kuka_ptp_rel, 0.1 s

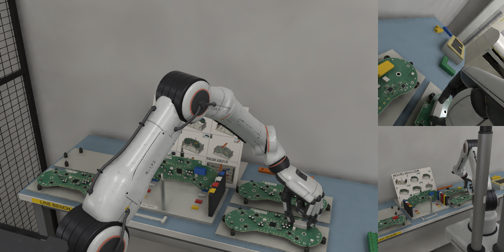R joints 23 44 88 144 -58 -65, 607 -378 42, -11 -1 -99, 0 -100 1, 18, tips 21 38 176, 21 94 178, 9 62 93, -14 58 82, -30 58 74. Torso joints 557. Base. Camera -508 -430 920, 83 31 -45, 35 -94 -1

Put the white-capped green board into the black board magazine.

PTP_REL {A1 -0.01, A2 -1.10, A3 0.09, A4 0.89, A5 -0.77, A6 -0.78}
GRIP(3.6)
SET_middle({middle_x 0.1, middle_y 1.0, middle_z -1.1})
SET_ring({ring_x 0.8, ring_y 0.4, ring_z -1.0})
